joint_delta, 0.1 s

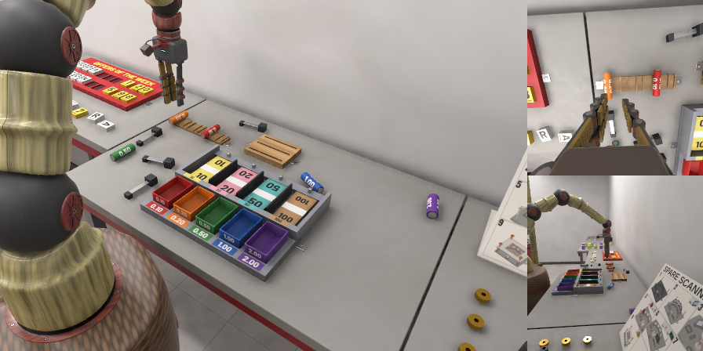R joints -54 30 21 70 0 59 30, 434 562 97, 0 0 -100, 41 -91 0, 29. Torso joints 191. Base. Camera 93 -507 630, 43 68 -60, 86 -51 4

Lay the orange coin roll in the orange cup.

R496547492458501496503500 B500500500
